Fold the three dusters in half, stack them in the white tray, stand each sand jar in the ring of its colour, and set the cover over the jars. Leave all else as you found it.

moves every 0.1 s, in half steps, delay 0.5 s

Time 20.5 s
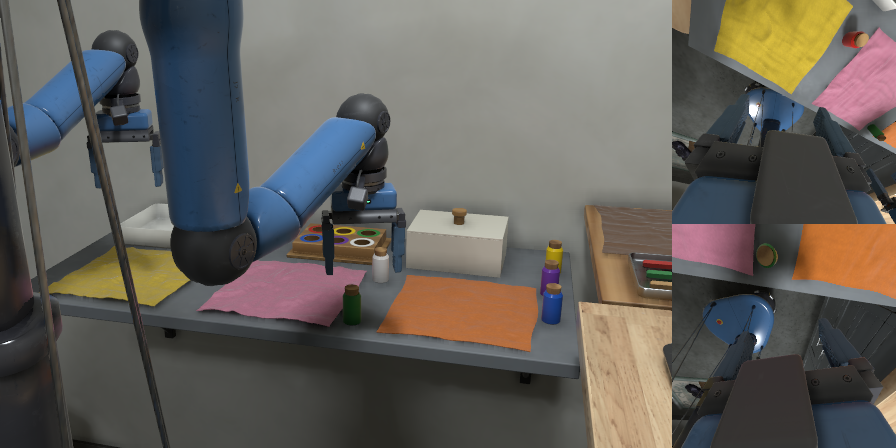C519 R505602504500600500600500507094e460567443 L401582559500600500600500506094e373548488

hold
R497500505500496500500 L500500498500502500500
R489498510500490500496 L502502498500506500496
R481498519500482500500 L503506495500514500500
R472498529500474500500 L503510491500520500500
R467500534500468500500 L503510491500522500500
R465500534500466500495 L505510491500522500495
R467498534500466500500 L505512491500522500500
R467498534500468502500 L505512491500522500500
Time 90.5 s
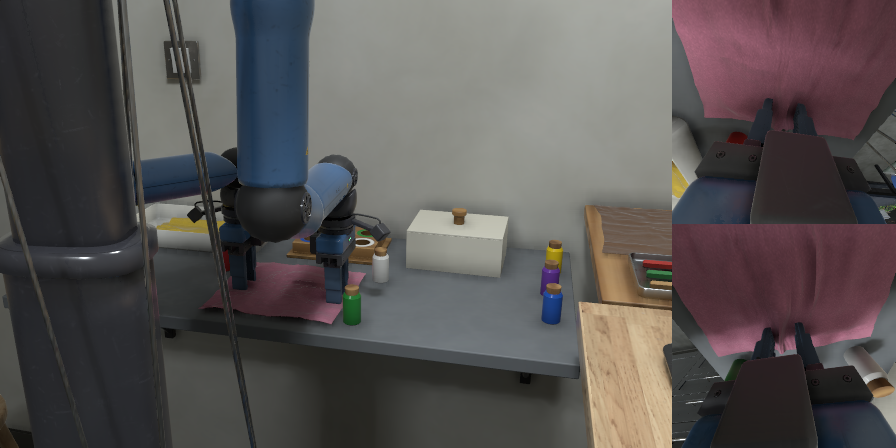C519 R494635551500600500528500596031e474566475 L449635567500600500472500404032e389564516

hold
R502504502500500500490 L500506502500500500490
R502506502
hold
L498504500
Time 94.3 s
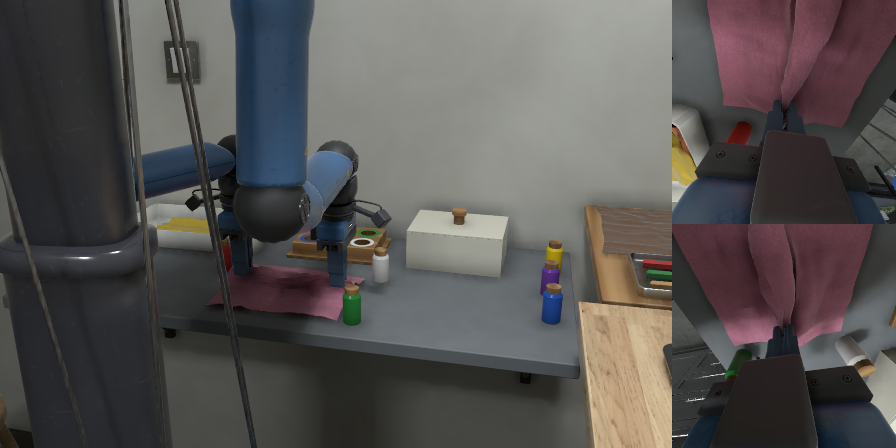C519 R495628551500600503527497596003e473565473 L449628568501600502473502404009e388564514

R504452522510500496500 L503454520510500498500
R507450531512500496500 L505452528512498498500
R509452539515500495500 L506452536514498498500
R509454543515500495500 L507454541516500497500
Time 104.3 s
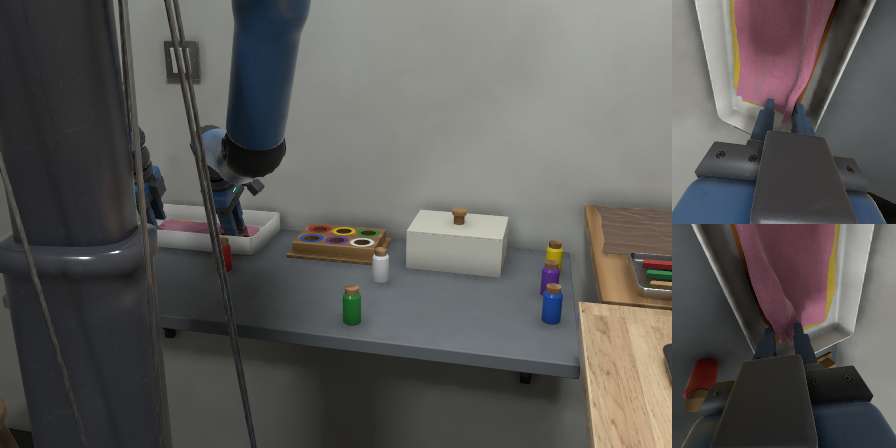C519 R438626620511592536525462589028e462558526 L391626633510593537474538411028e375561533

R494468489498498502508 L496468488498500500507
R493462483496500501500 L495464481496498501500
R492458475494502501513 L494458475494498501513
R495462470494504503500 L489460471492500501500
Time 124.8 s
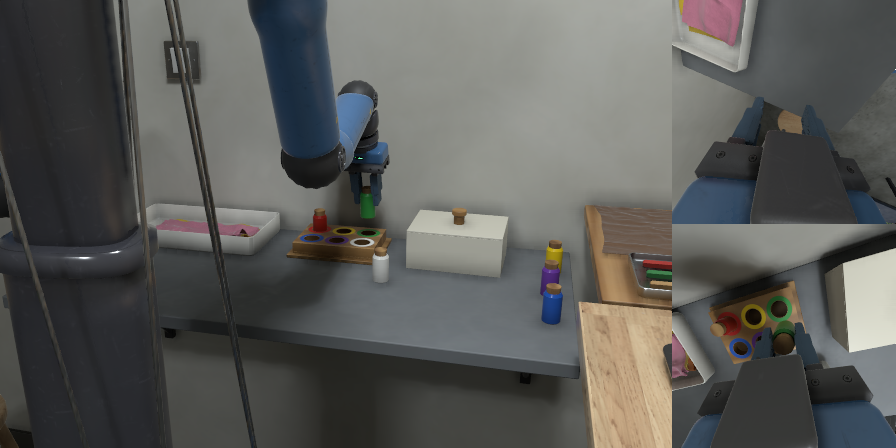C519 R511608614509597524594500466031e486560522 L367600594506598520490520403056e370567507

R500516500
hold
hold
hold
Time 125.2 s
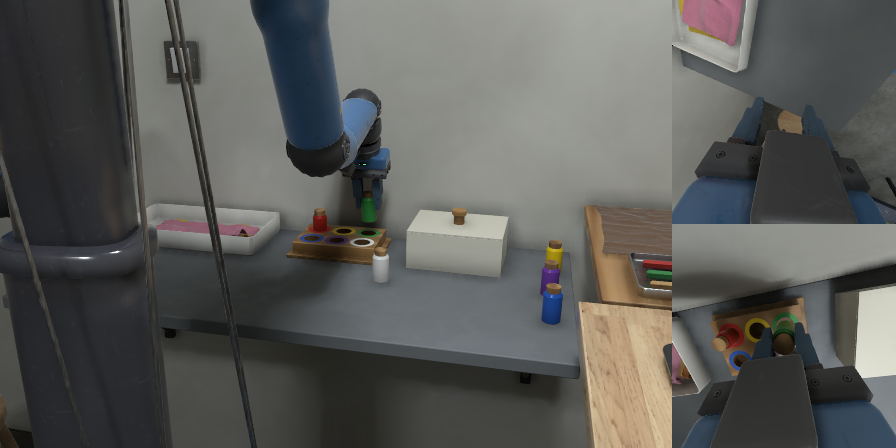C519 R512613620508596525596500472031e488558527 L367600594506598520490520403056e370567507

hold
hold
hold
R502500498
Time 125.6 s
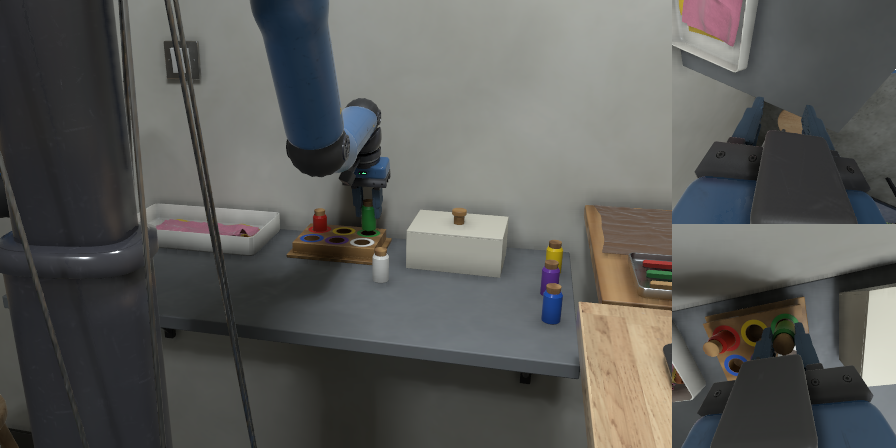C519 R512617619507596525596500472031e488558527 L367600594506598520490520403056e370567507

hold
hold
hold
R500500500
R498504500
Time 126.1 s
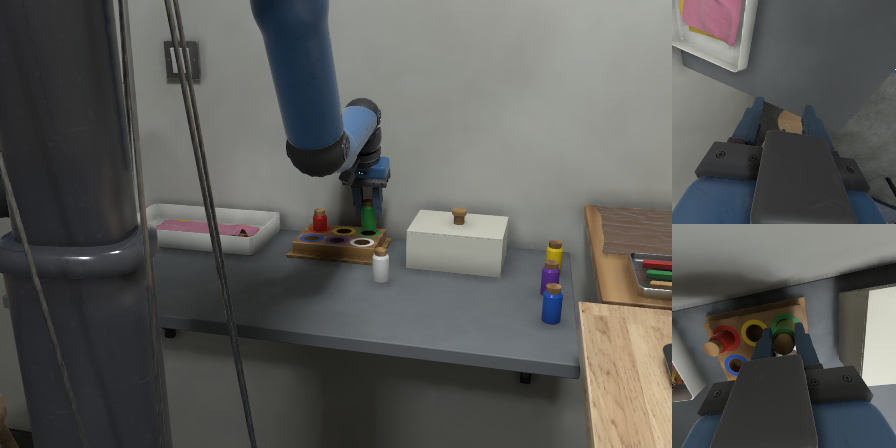C519 R512617619507596525596500472031e488558527 L366600594506598520490520403056e370567507

R498506500
R498506500
R498506500
R498508500
R500510500
R500510500
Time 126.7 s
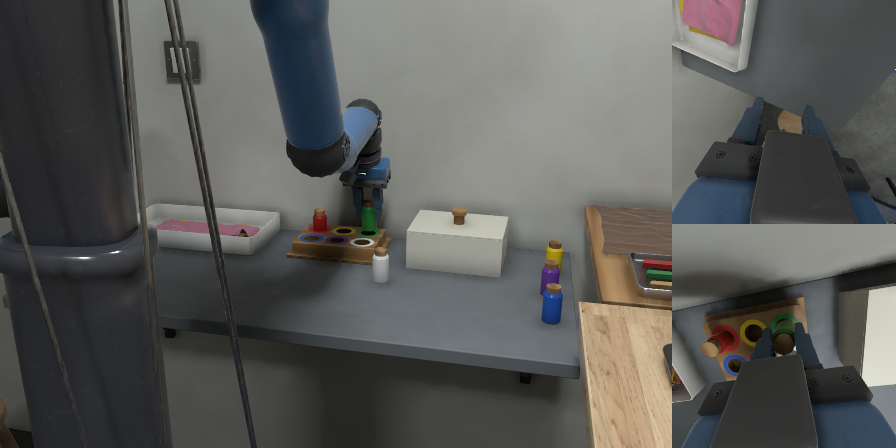C519 R512618619507596525596500472031e488558527 L366600594506598520490520403056e370567507

R500510500
R500508500
R500510498
R500510498
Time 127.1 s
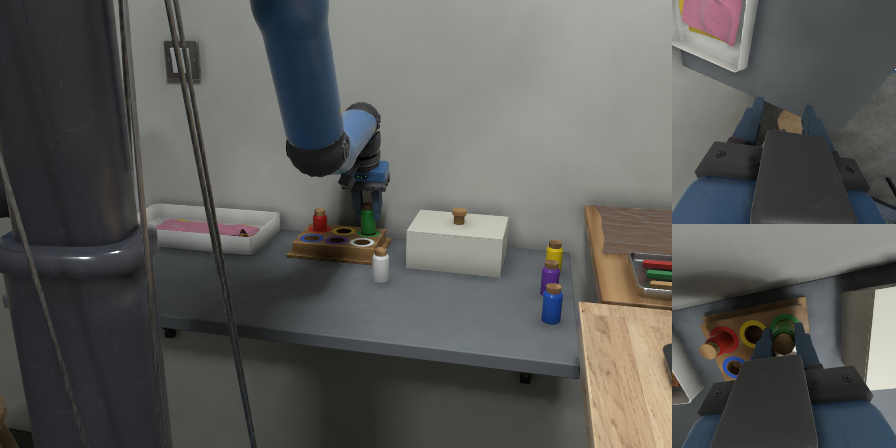C519 R511620619507596525596500472031e488558527 L367600594506598520490520403056e370567507

R500510500
R500510500
R500510500
R500510500
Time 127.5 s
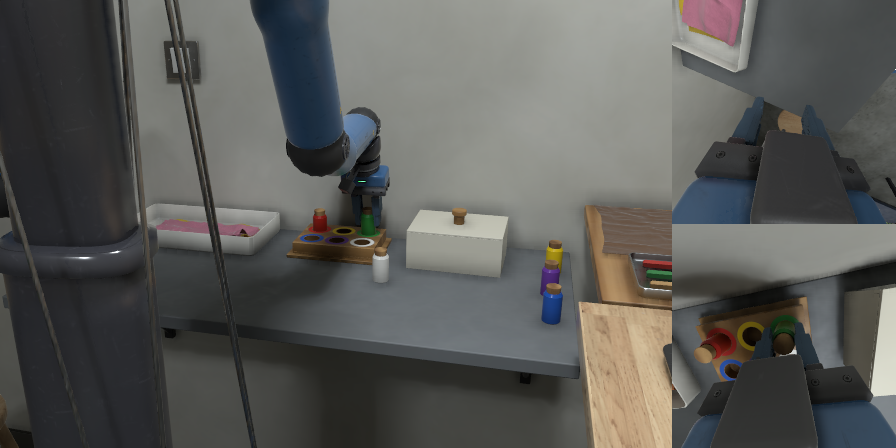C519 R511622619507596525596500472031e488558527 L367600594506598520490520403056e370567507

R500498500
hold
R500500502
hold
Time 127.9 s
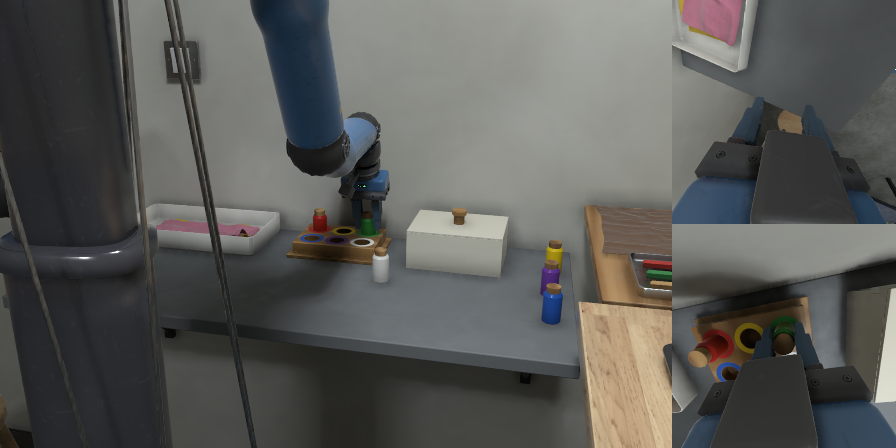C519 R511625619507597525596500472031e488558528 L366600594506598520490520403056e370567507

hold
hold
R500500500500498500514
hold
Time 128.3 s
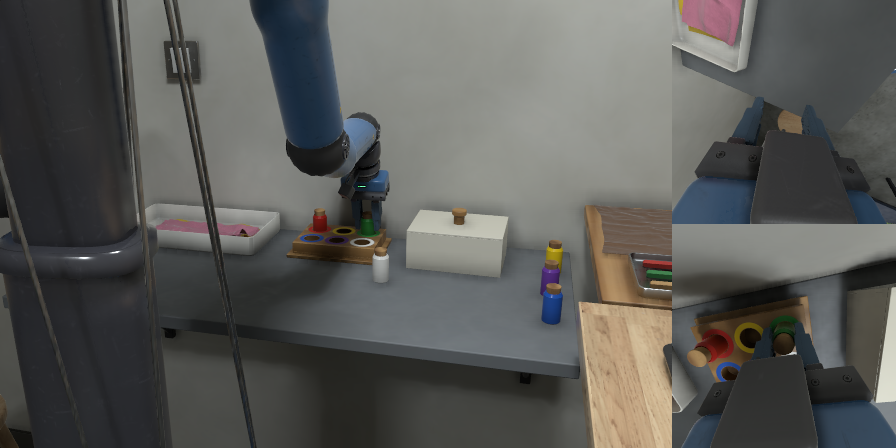C519 R511624619507596525596500472031e488558528 L366600594506598520490520403056e370567507

hold
hold
hold
hold
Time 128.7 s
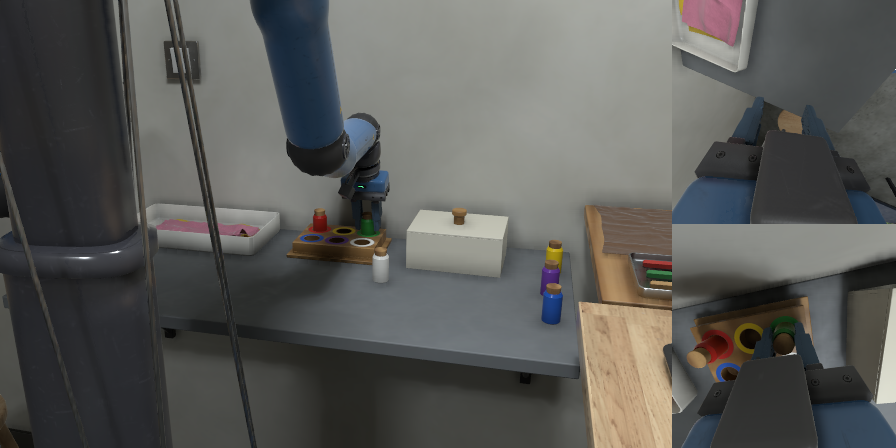C519 R511625619507596525596500472031e488558528 L366600594506598520490520403056e370567507

hold
hold
R500490500
R500480500
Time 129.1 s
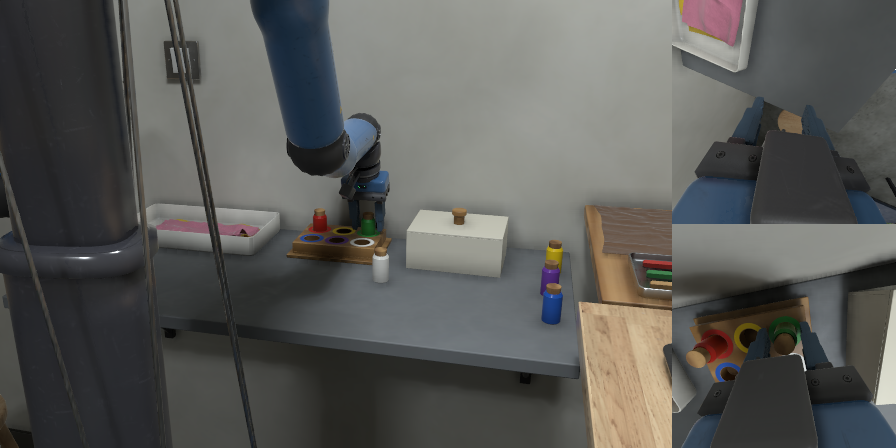C519 R511625619507597525596500473045e488558528 L366600594506598520490520403056e370567507

R500470498500502500500
R500462498
R502458498
R506456497500502500505
R524454486500506500500
R546452474502512500511
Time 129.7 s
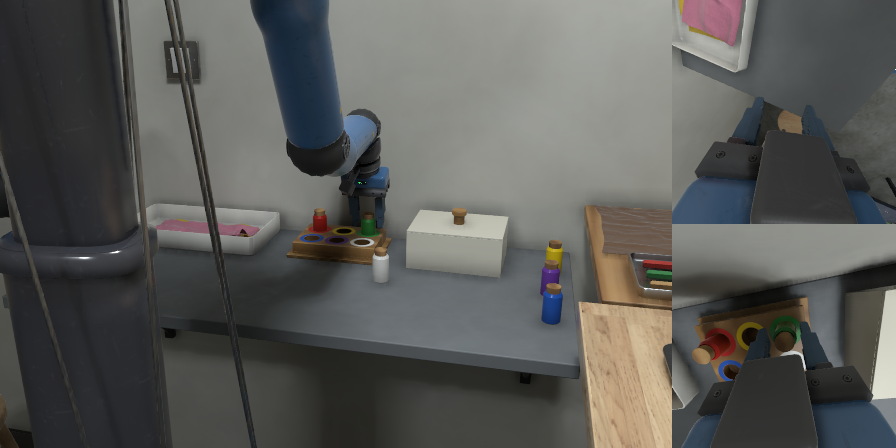C519 R511622620507596525596500473045e488558528 L367600594506598520490520403056e370567507

R563454463504516499500
R574458457504518499500
R582472456502518500500
R587486459502520498500
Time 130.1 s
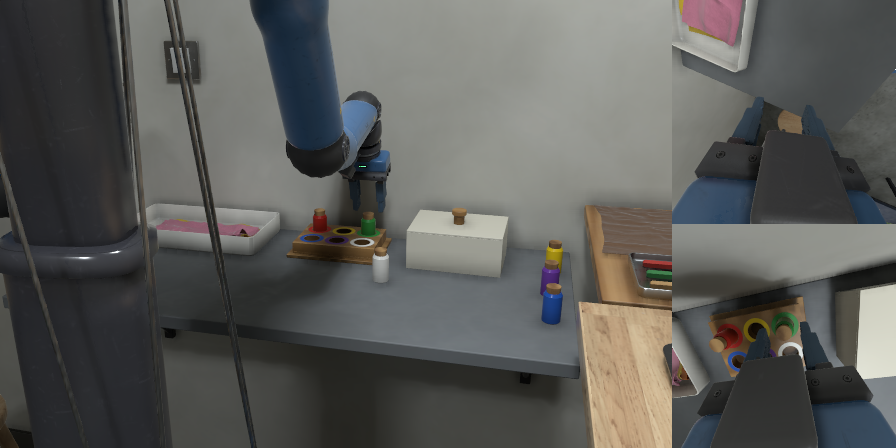C519 R512612619508596525596500471045e488558527 L366600594506598520490520403056e370567507

R589496461502520498500
R591498461502518498500
R591498461502518498500
R591500461502520498500
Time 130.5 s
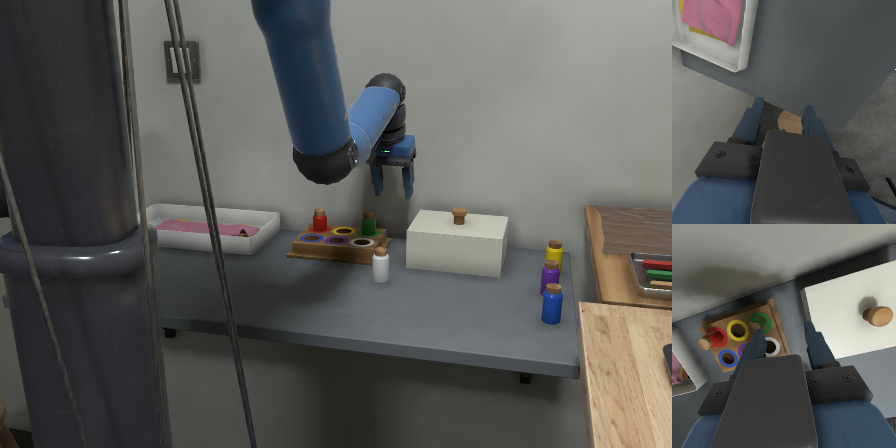C519 R527603611511596527592501460056e491560522 L367600594506598520490520403056e370567507

R591500461502520498500
R590500459502518498500
R588500459502518498500
R591498461502520498500
